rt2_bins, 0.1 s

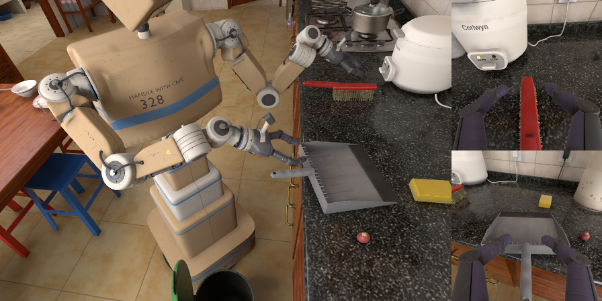R 496 181 1018, 46 78 -42, 87 -50 0, 46, tips 0 -31 146, 0 31 147. L 324 679 1009, 61 59 -53, 70 -72 0, 57, tips 0 37 146, 0 -37 146. Camera 852 -250 1557, -63 36 -69, 57 81 -10

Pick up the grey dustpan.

0 128 128 124 128 128 128 161 128 128 128 128 128 128 128 128 123 128 128 128 139 128 128 128 128 128 128
